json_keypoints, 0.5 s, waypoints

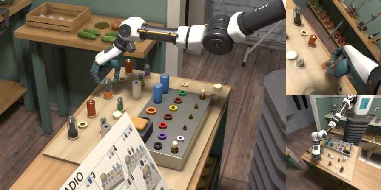R 585 -490 85, 0 0 -100, 100 7 0, 40, tips 15 19 124, 24 74 125, 6 74 125, -10 40 66, -21 39 60. Base. Camera 483 873 882, -2 -85 -53, -100 2 0
{"arm": {"points": [585.5, -490.0, 204.6, 555.5, -491.9, 84.7, 615.2, -487.5, 84.6], "thumb": [14.6, 19.0, 124.2], "index": [23.6, 74.0, 125.4], "middle": [6.0, 73.7, 125.1], "ring": [-9.8, 39.9, 65.8], "little": [-21.1, 39.4, 59.5]}, "base": [0.0, 0.0, 0.000]}

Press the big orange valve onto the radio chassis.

{"arm": {"points": [585.7, -489.8, 196.8, 564.2, -491.2, 76.9, 606.6, -488.3, 76.8], "thumb": [15.2, 26.7, 124.2], "index": [23.6, 63.9, 125.4], "middle": [6.0, 64.1, 125.1], "ring": [-9.9, 39.8, 65.8], "little": [-20.8, 39.4, 59.6]}}
